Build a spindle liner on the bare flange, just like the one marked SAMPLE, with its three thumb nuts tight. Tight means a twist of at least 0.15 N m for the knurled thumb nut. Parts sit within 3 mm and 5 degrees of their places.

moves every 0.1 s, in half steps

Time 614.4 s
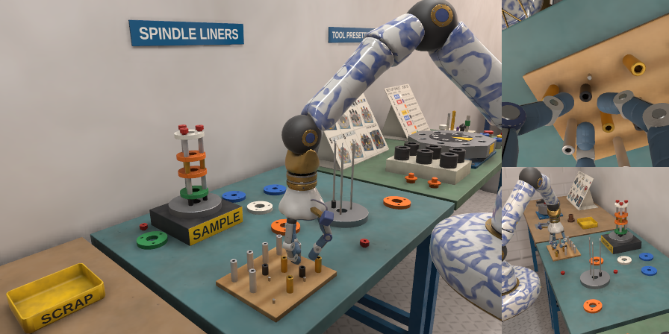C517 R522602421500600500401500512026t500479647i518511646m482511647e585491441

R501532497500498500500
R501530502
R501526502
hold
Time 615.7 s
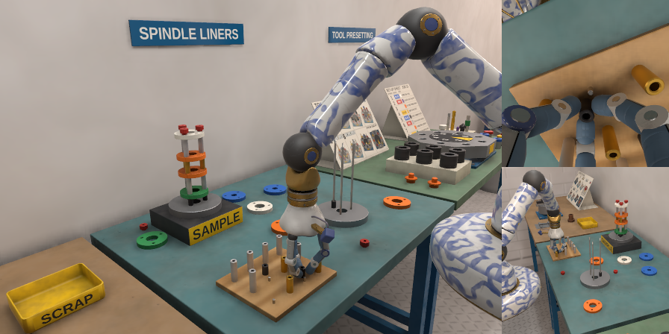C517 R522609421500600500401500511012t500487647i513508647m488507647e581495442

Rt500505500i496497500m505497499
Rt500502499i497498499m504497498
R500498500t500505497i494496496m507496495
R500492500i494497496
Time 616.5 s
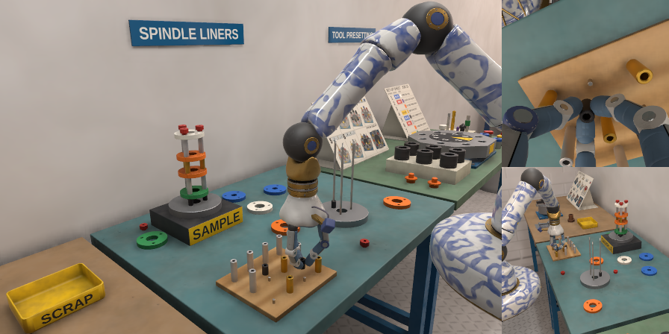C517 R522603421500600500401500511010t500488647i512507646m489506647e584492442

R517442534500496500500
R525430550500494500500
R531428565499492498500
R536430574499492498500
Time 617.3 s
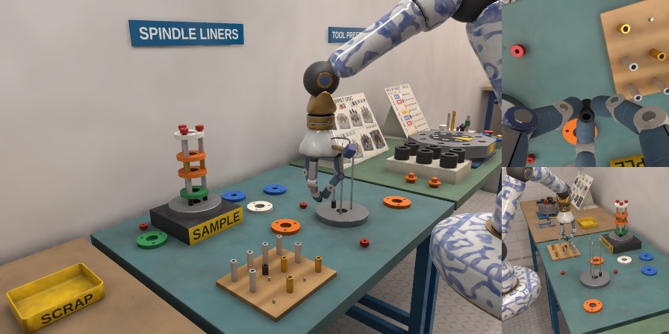C517 R536576449500600499400500499009t500488647i512507646m489506647e608478447

R541440582500490500500
R541440582502490499500
R541440582501490497500
R541440582501490497500
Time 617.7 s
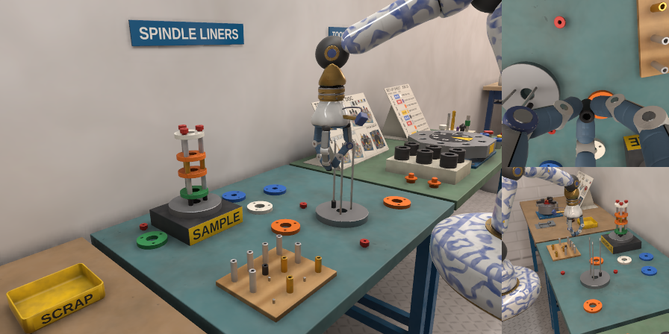C517 R545564466500600499400500491009t500488647i512507646m489506647e618474446

R541440582500492500500
R541442582500490500500
R539446579502490499500
R536454574501492497500
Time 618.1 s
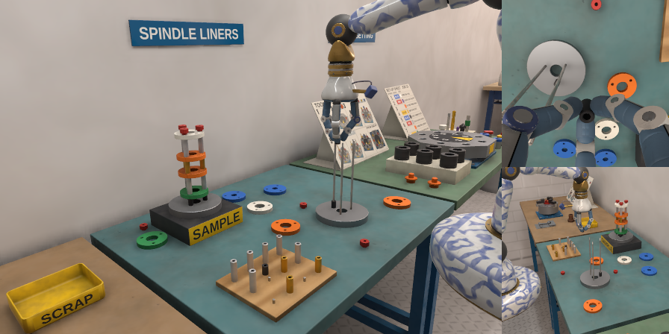C517 R553552483499600500401499484009t500488647i512507646m489506647e624473446

R532462567501492497500
R526476552500494500500
R518490536500496500500
R511504519
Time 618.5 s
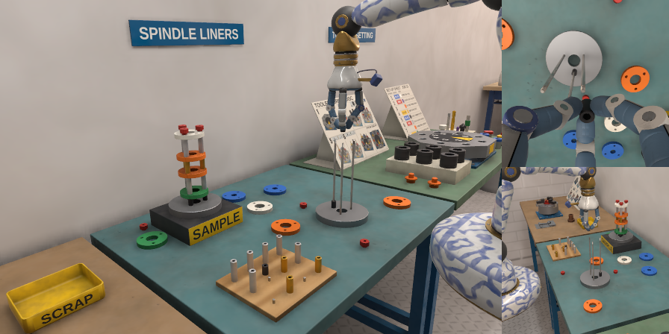C517 R558548493500600499402500481009t500488647i512507646m489506647e625473448

R502514508
R500514500
hold
R500500500
hold
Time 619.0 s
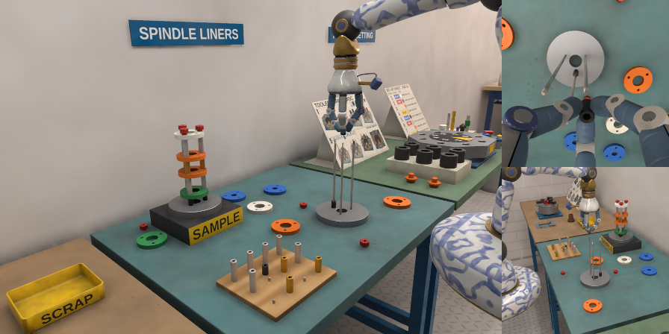C517 R558550493500600499402500481009t500488647i512507646m489506647e625473449

hold
hold
R502506499
R502516499
R502520499
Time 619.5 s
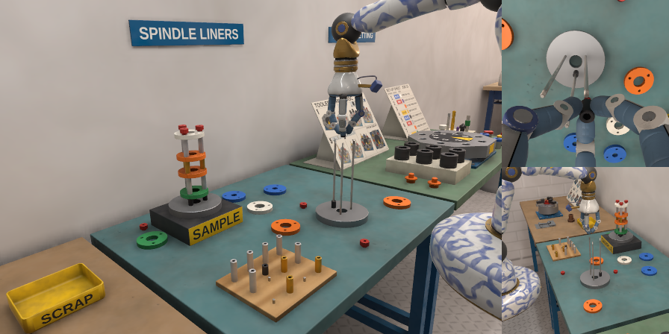C517 R558552493500600499402500481009t500488647i512507646m489506647e625474449

R500522500
R500518500
R500516500
R500512500
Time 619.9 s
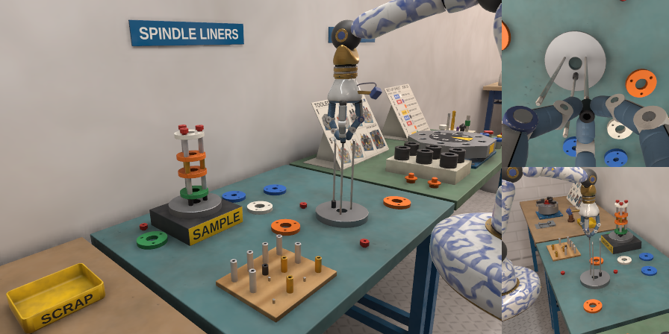C517 R558556493500600499402500481009t500488647i512507646m489506647e624474450

R500514500
R500522500504500500500
R501528497508500498500
R498530497518500494500
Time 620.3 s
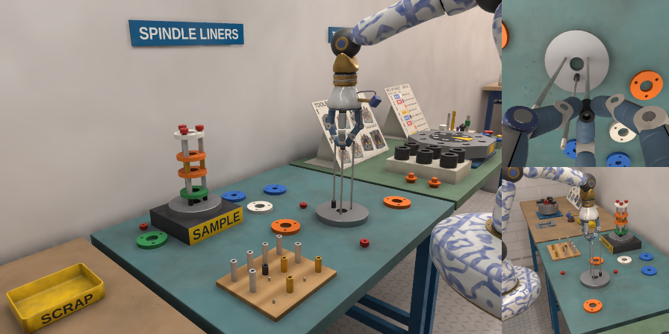C517 R558561493502600503402502481009t500488647i512507646m489506647e624474450

R498530497529500490500
R499532494535500489500
R499532494537500488500
R500534496539500487500t500504498i495497498m505498498
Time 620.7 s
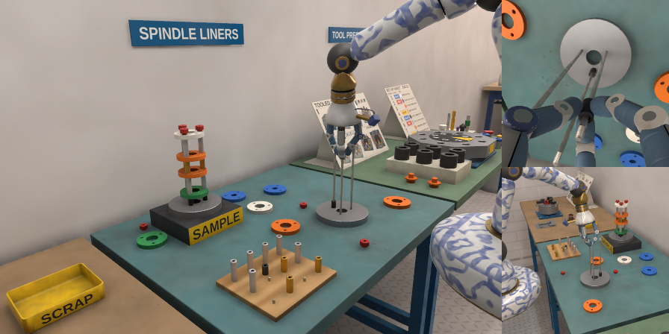C517 R558567493510596527403515483010t500488647i512507646m489506647e621474447

R500536496537500488500i496497498e474506499
R498544497529500490500t500503498m505498498
R499552498519500493500
R500564500
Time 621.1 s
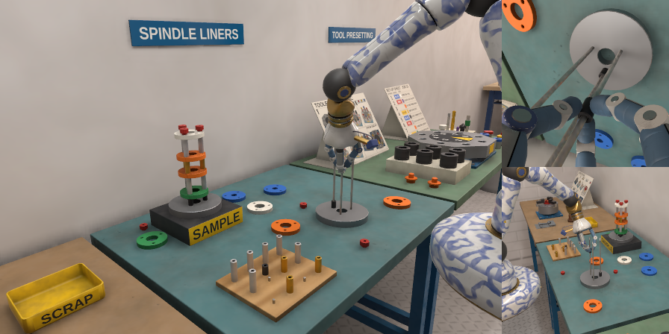C517 R558577492516588544404524486010t500488647i513506646m489507647e615476448

R500574500504500500500
R501578502
R501580502
R501576502t500505498i493498497m506497497
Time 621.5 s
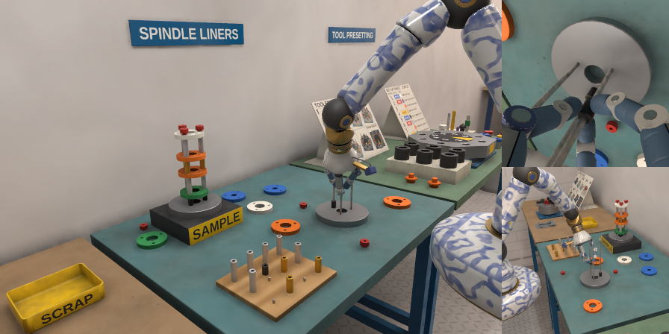C517 R558594492516588545404524487011t500488646i513506646m489507647e607481453

R501572502
R500558500m506496497
R500544500
R500528500t500503498i494499498m505496497
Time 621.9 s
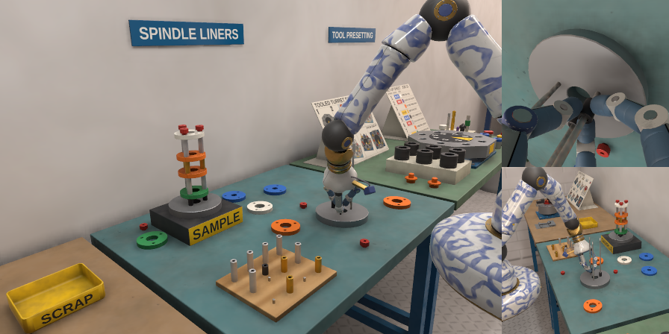C517 R558605492516588545404524487010t500488646i513507646m489507647e600486457

R500518500t500503499m505497498
hold
R501504502
R501500502m506497497
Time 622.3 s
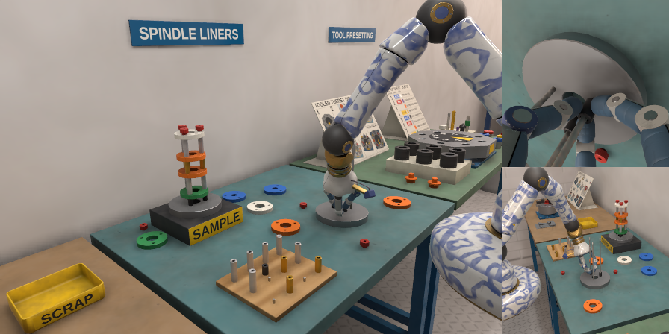C517 R558607492515588545404524486011t500488647i513507646m489507648e598487458

hold
Ri495499499m505498498
Rt500501499i498500499m501499499
R501502502t500499500i501500500m499500500
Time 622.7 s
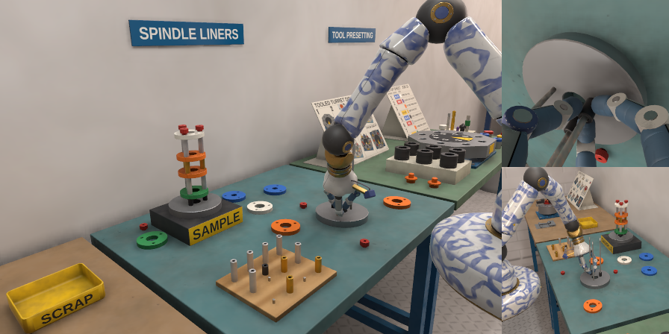C517 R558607492515588545404524486012t500488647i513508646m488507648e598487458

Rt500498500i501501500m499500500
Rt500498500i502501500m498501500
Rt500497500i502501500m498501500
Rt500494500i505503500m494503500
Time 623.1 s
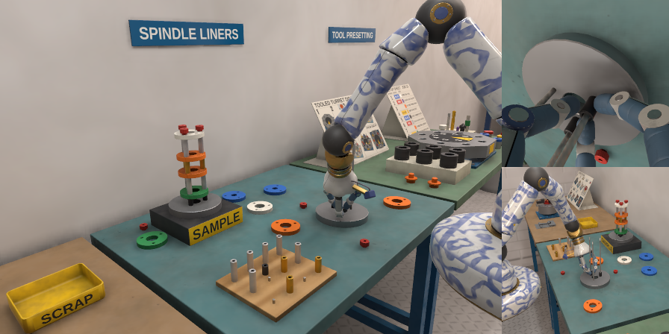C517 R558607492515588545404524486017t500485647i516509647m486508648e598488458

Rt500494500i505503500m494503499
Ri504502500m496502499
R498498497t500499500i499500500m500500499
R494488485t500501500i498499500
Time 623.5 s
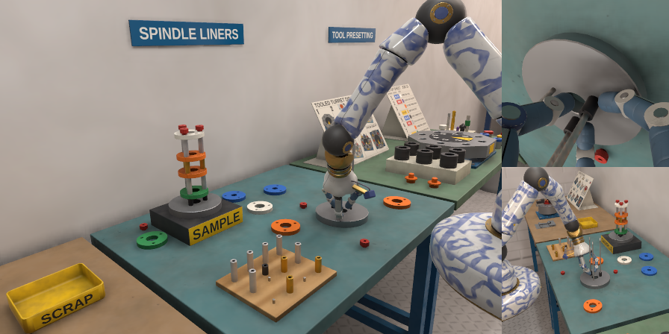C517 R558607492515588545404524486026t500480647i519511647m482510647e598487458

R491478473
R489470465i498499500
R489468465
R488472472
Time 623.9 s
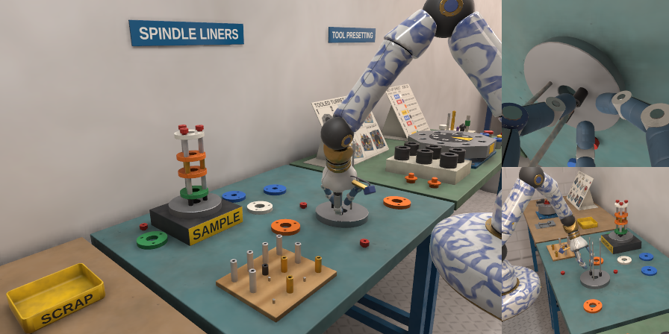C517 R556601485515588545404524486023t500481647i517510647m483510647e600485454

R486476476497502502500
R472482468493504504500
R458488453490506506500e494506501
R443492434486510508500
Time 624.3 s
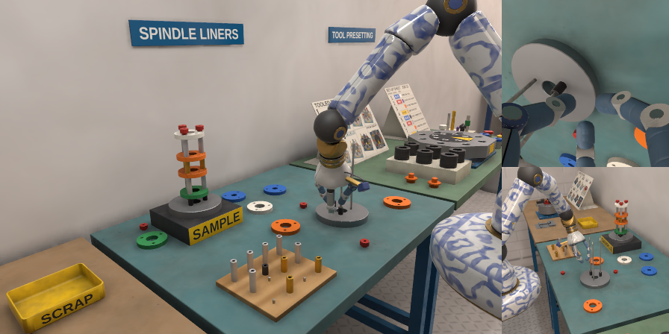C517 R549597477514591540403520488022t500481647i517510646m483510647e600484452

R432492424483512510500
R427492418481512511500
R426494416481512511500
R426494416481514511500
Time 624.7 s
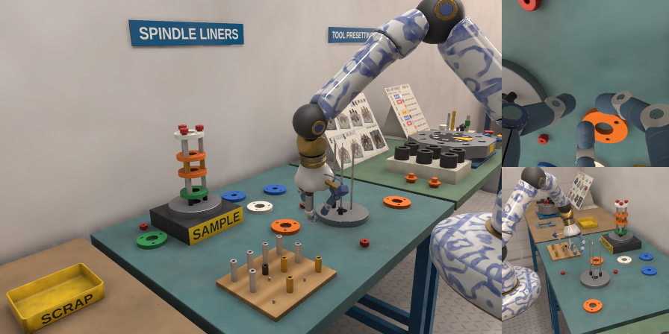C517 R534596459510596527401512496022t500481647i517510646m483510647e594488451

R426496416481514511500
R426496416483512510500
R425498419483512510500e460532495
R424500417481514511500e459536496
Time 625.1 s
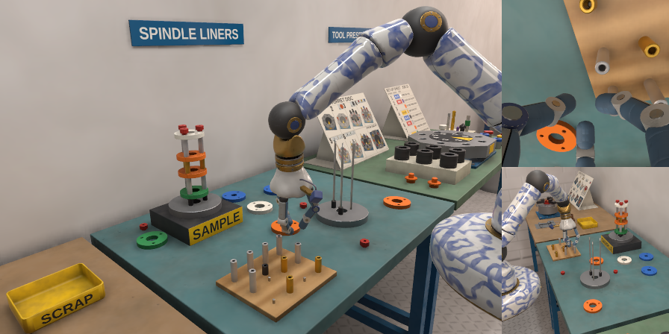C517 R518595441506599514400505504022t500481647i517510646m483510647e585494449

R427506418480514509500
R432516424482512508500
R441526435483510507500
R460532456490508506500
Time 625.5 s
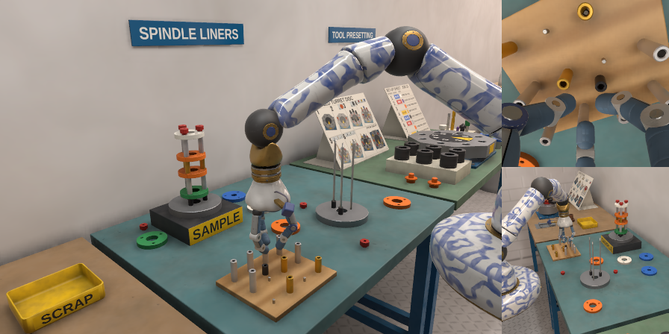C517 R504599426502600501401502513022t500481647i517510646m483510647e576503447

R479538475494504506500
R490536492
R496532498498500501500
R500530500
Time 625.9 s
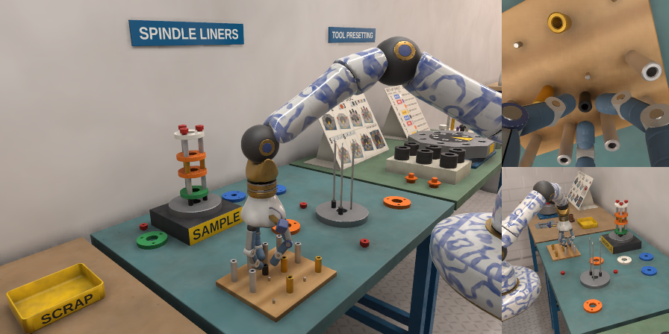C517 R502606423501600500401501514022t500481647i517510646m483510647e572507446

R500526500
R501516502
R501506502
hold
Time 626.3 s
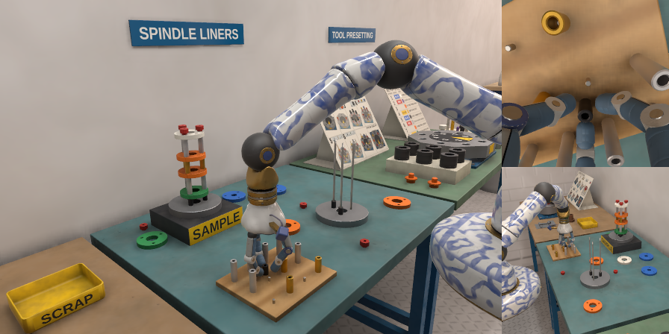C517 R503609423500600500401501514022t500481647i517510646m483510647e571509446

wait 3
R499500498t500505500i496497500m504497500
hold
Rt500505500i496497500m504497500
Rt500505500i495498500m505497500
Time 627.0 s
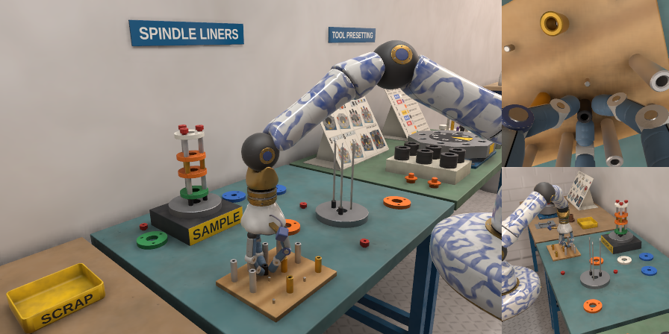C517 R502609423500600500401500514014t500486647i513507647m487507647e571509446

Rt500505500i495498500m505498500
Rt500501500i498499500m501500500
Rt500503498i496497497m505497497
Rt500504497i494496496m507496496
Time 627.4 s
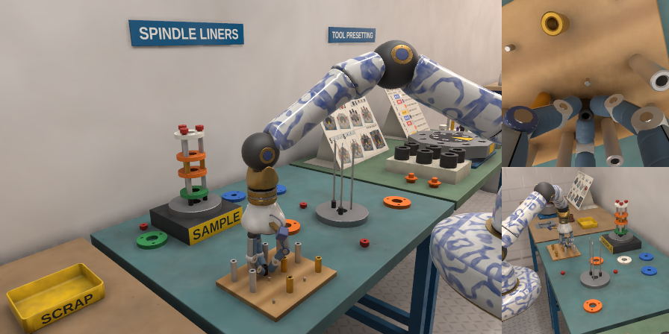C517 R502609423500600500401500514011t500487647i512507647m488507647e571509446

R500498500i495497497m506497497
R500490500i496498498m504498498
R500480500t500503499
R501472502
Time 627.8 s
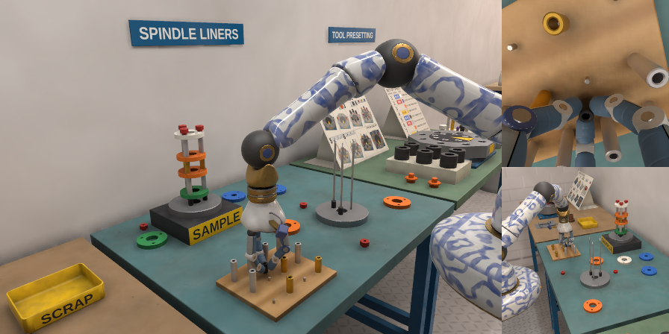C517 R502607423500600500401500514010t500488646i512507647m489507647e572508446

R502464503
R512446512500498500500
R520430523500494500500
R536422542500490500500e551452528
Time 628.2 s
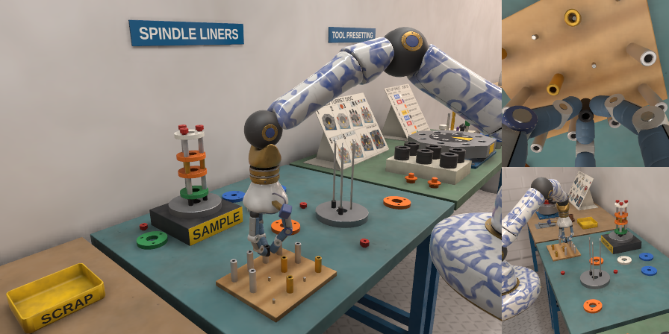C517 R505597426500600500401500512010t500488647i512507647m489506647e577502447

R548422558499488498500i495497497m505497497
R555428567499486498500t500504498
R562436570499484498500
R565444576499482498500
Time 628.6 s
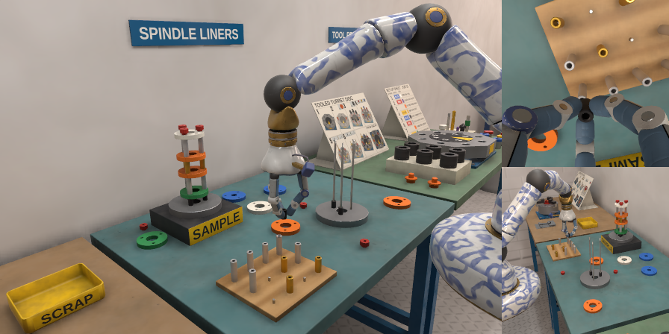C517 R515582439500600500400500502010t500488647i512506646m489506647e591491453

R567448579499482498500
R566450582501482497500
R568450581502482499500
R568452581499484498500
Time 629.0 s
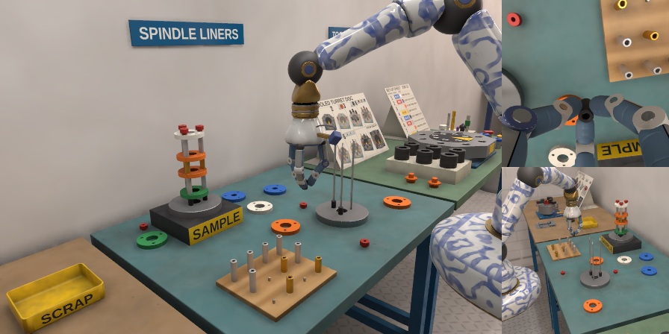C517 R529571456499600500401499489010t500488647i512506646m489506646e607482456

R567452579499484498500e567476507
R565452580499482498500
R568452581501482497500
R568452581499482498500
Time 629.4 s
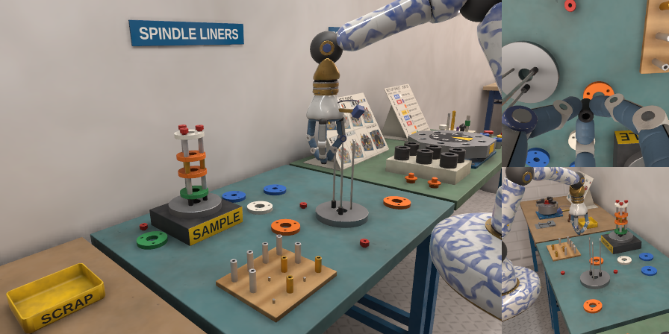C517 R543561472500600500403500477010t500488647i512506646m489506646e620477456

R567452579500482500500
R568454581500482500500
R567456579502482499500
R562462575501484497500
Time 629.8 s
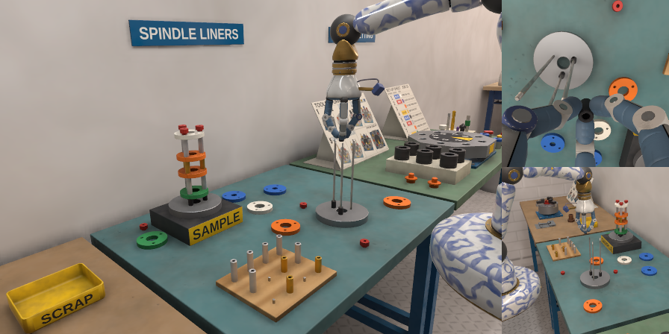C517 R557551489499600500407499464010t500488647i512506646m489506646e629474453

R555468567501486497500
R545482553501490497500
R531494537500492500500
R517508520
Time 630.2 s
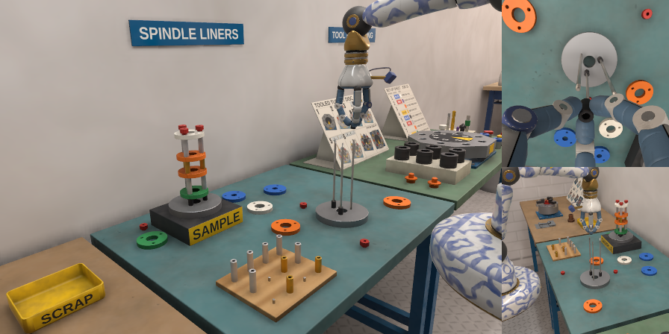C517 R567547500500600499410500456010t500488647i512506646m489506646e633474454

R507516508
R503514501502500499500
hold
hold
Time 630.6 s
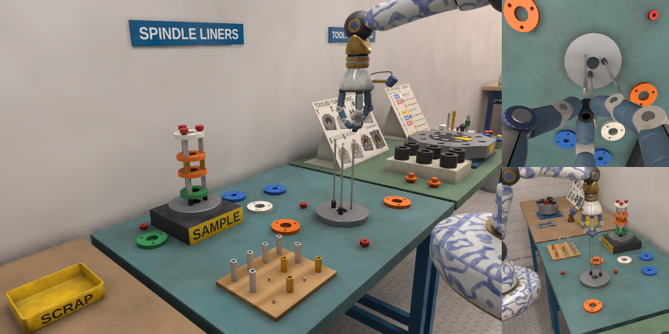C517 R568550501500600500410500456010t500488647i512506646m489506646e633474454

hold
R498506501
R498514501
R498520501
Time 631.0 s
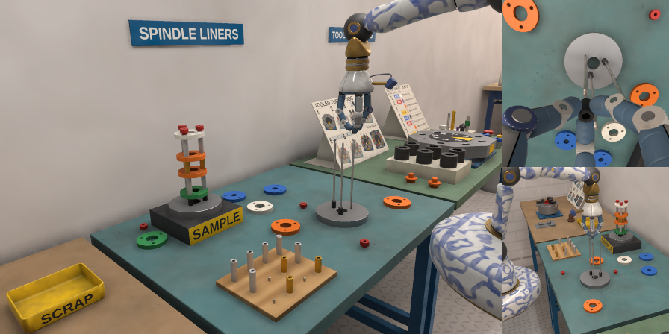C517 R568552501500600500410500456010t500488647i512506646m489506646e633474455

R500522500e504504514
R500520500e503504512
R501516502
R500512500
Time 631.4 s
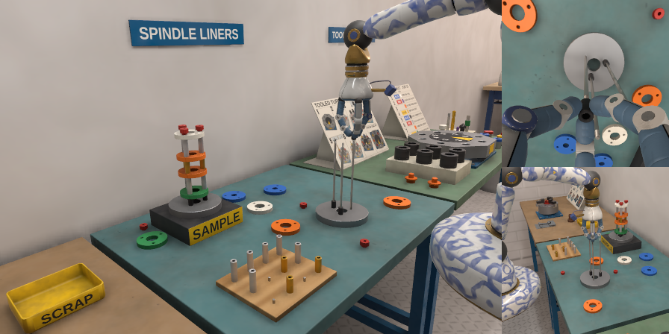C517 R568556502500600500410500456010t500488647i512506646m489506646e633475457

R500514500
R500522500499500503500
R500528500495500507500
R503532501491500517500
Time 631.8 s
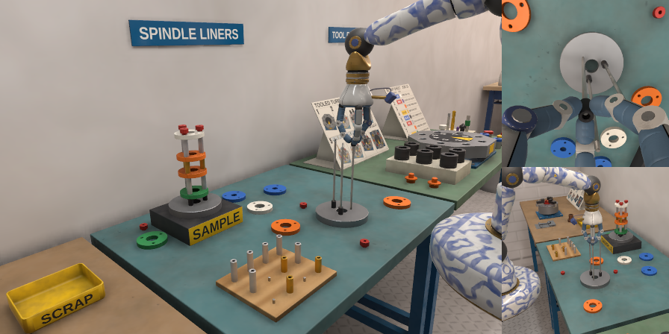C517 R567561501496600497410496456010t500488647i512506646m489506646e634476458

R505532501487500526500
R505532501484500532500
R504532502482500536500
R504534502483500538500
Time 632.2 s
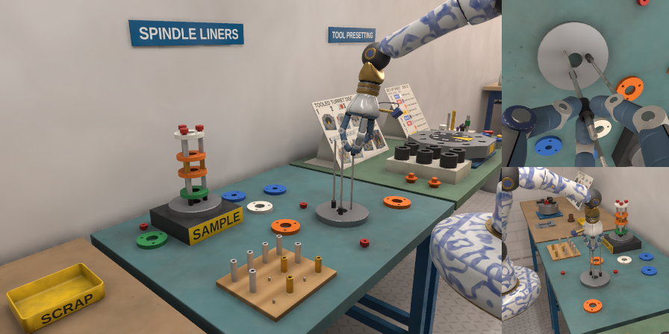C517 R568567502474596486414470458010t500487647i512506646m489506646e641477461

R505536501483500535500
R504544500487500529500
R501554502491500519500
R500566500
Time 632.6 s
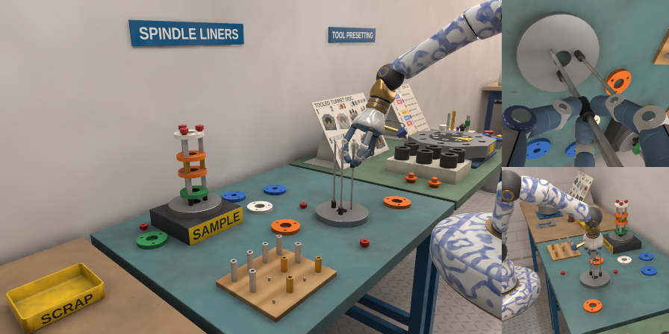C517 R568577502457588478421452461010t500488646i512507647m489506646e650482469

R499574498
R499580498
R499580498
R499578498
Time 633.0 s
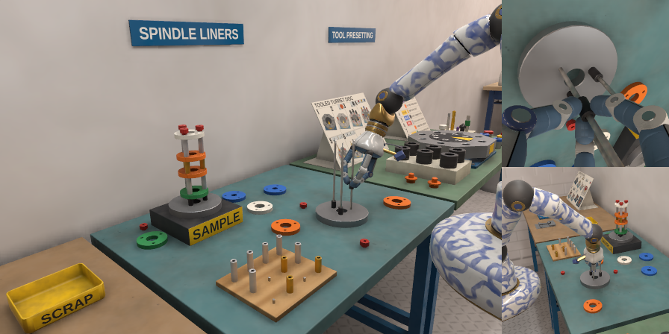C517 R568594502457588478422452461010t500488646i512507647m489506646e650489479

R501574497i494496497
R499560498
R499544498
R499530498
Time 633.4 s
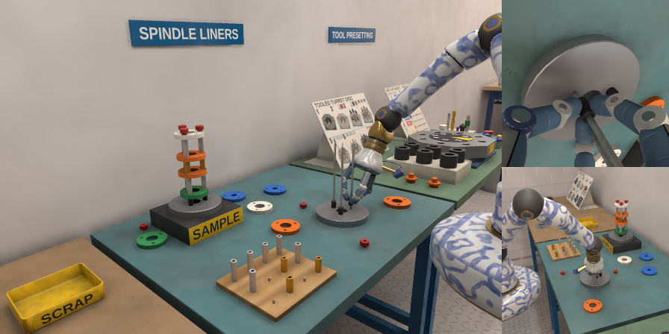C517 R568605502457588478422452461010t500488646i512507647m489506646e648495486

R499520498
R499510498
Rm504499498
hold
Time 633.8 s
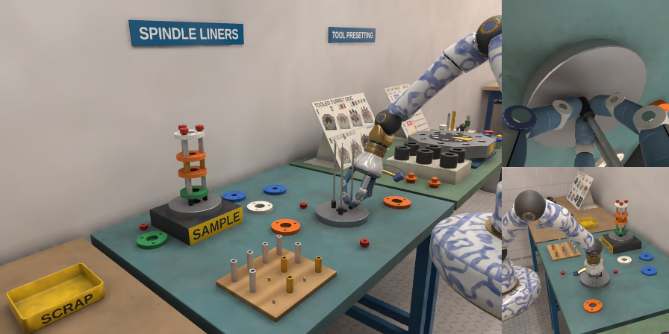C517 R568607502457588479421452461010t500488646i512507647m489506646e648496487

hold
Rt500502499i497498498m502499499
R499502498t500499500i499500500m500499500
Ri501501500m499500500
Rt500498500i502501500m499501500
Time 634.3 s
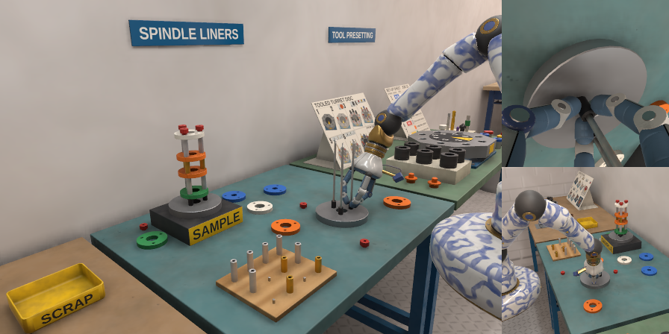C517 R568607502457588479421452461012t500486647i513507647m488505647e648496487

Rt500498500m498502500
Rt500497500i503501500m498502500
Rt500494500i504502500m495503500
Rm496503500
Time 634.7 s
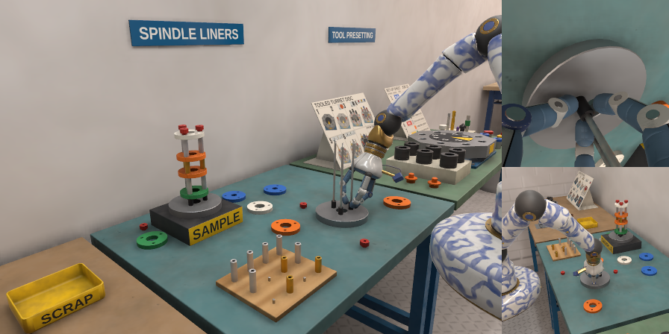C517 R568607502457588478421452461019t500483647i516509647m485508647e648496487

R500500500t500497500
R504496502t500496501i502502500m497502500
R516488507t500490501i506504500m493504500
R529476513t500485500i511507500m489507500
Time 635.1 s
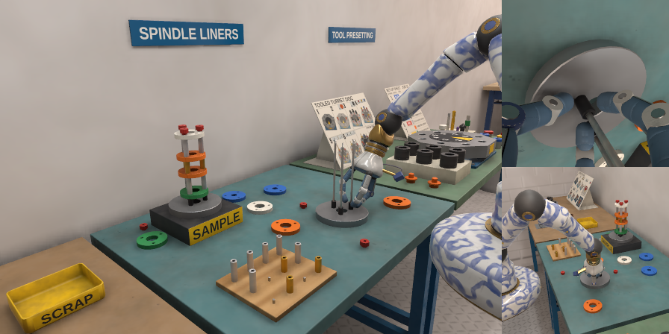C517 R569606502457588479421452461029t500477647i519511647m481511646e649496486

R532468516t500484500i515509500m486509500
R530462515t500483500i516509500m484510500
R520450511t500483500i517510500m483510500
R511432507t500482500i517510500m483510500
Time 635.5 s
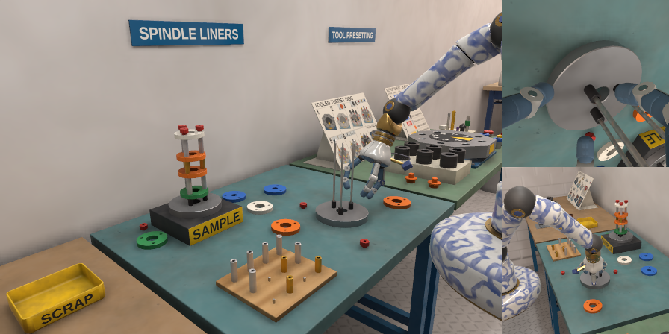C517 R575598505457588479421452461069t500457647i536521647m464521647e654492481

R501410502499502498500t500483500i516509500m484509500
R496396500496506498500
R488390500495512496500
R482388501494516494500
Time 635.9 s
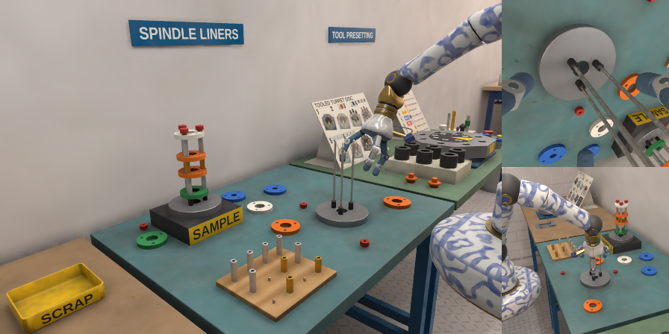C517 R575577506458589480418454465103t500440647i551529647m449530647e653482469

R476392498493522492500
R468404498492528491500
R465422500491534489500
R465442500491536489500
